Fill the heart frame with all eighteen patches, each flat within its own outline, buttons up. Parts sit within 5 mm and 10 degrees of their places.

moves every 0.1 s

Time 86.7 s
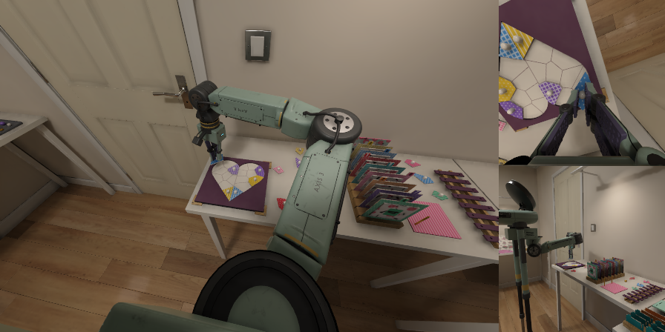C548 R468618371500600501414500551009e546559326 E510548

R499513496499494500500
R500515499
R500512500
R500507500
hold
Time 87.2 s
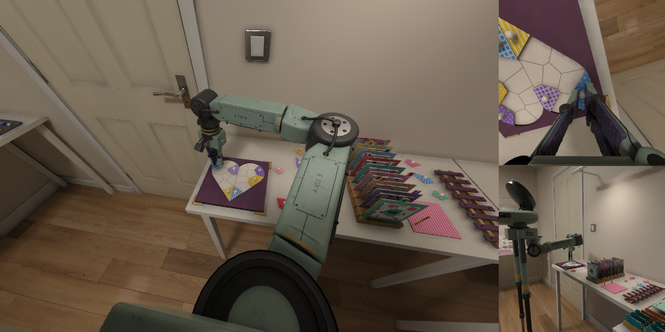C548 R467624370500600500411501546009e546562326 E510548

hold
hold
R500502500501499500500
R500504500
R500506500500499500500
R500506501
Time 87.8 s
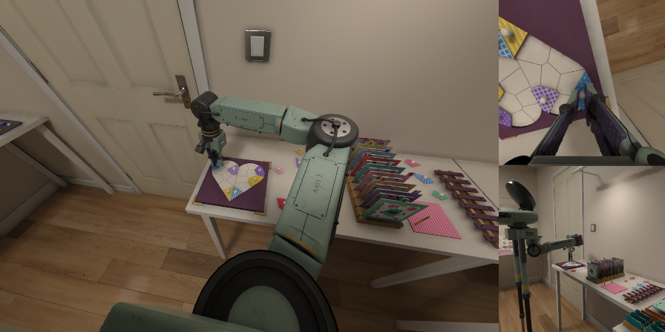C548 R467626370500600500411500545009e546563326 E510548

R499505501
R499503500
R499502500
R500502500
hold
